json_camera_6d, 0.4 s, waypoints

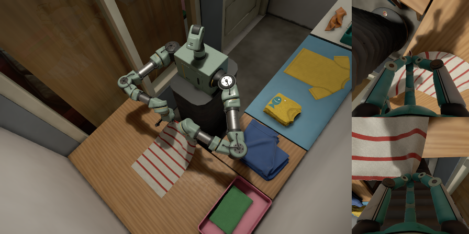R -28 21 1436, 25 34 91, -29 -87 41, 0, tips 0 -6 147, 9 8 148, -5 3 149. L 118 134 1352, 26 34 90, 29 86 -41, 0, tips 0 11 146, 5 -1 148, -5 -5 147. Base. Camera 2204, -16 -45 -88
{"right": {"position": [-0.028, 0.021, 1.436], "rotation": [-0.924, 0.364, 0.121, -0.288, -0.867, 0.406], "gripper": 0.000, "thumb": [0.000, -0.006, 0.147], "index": [0.009, 0.008, 0.148], "middle": [-0.005, 0.003, 0.149]}, "left": {"position": [0.118, 0.134, 1.352], "rotation": [0.923, -0.366, -0.121, 0.289, 0.865, -0.411], "gripper": 0.000, "thumb": [0.000, 0.011, 0.146], "index": [0.005, -0.001, 0.148], "middle": [-0.005, -0.005, 0.147]}, "base": [0.000, 0.000, 0.000]}

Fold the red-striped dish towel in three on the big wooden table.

{"right": {"position": [-0.027, 0.020, 1.436], "rotation": [-0.924, 0.363, 0.119, -0.288, -0.867, 0.407], "gripper": 0.009, "thumb": [0.000, 0.009, 0.139], "index": [-0.009, -0.005, 0.136], "middle": [0.015, -0.009, 0.134]}, "left": {"position": [0.118, 0.133, 1.352], "rotation": [0.923, -0.365, -0.119, 0.289, 0.864, -0.412], "gripper": 0.007, "thumb": [0.000, -0.002, 0.139], "index": [-0.016, 0.009, 0.134], "middle": [0.013, 0.007, 0.135]}, "base": [0.035, 0.000, 0.000]}
